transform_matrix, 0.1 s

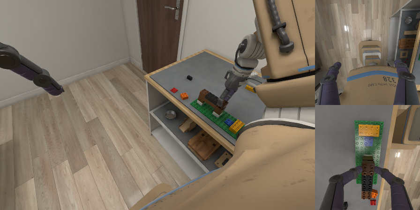R 215 -514 104, 1 1 -100, 0 100 1, 24, tips 0 -19 145, 0 22 146. L 279 51 399, 0 0 -100, 0 -100 0, 126, tips 0 75 146, 0 -74 147. Base. Head -38 48. Camera 87 -51 510, 53 -41 -74, -62 -79 0
right matrix: -1.000 -0.004 0.012 0.215 -0.004 1.000 0.005 -0.514 -0.012 0.005 -1.000 0.104; gripper: 0.024; thumb: 0.000 -0.019 0.145; index: 0.000 0.022 0.146
left matrix: 1.000 0.000 -0.002 0.279 0.000 -1.000 0.002 0.051 -0.002 -0.002 -1.000 0.399; gripper: 0.126; thumb: 0.000 0.075 0.146; index: 0.000 -0.074 0.147
base: 0.000 0.000 0.000
head: -0.663 0.836

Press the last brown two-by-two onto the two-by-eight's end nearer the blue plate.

right matrix: -1.000 -0.004 0.012 0.215 -0.004 1.000 0.005 -0.514 -0.012 0.005 -1.000 0.101; gripper: 0.009; thumb: 0.000 0.013 0.127; index: 0.000 -0.025 0.117
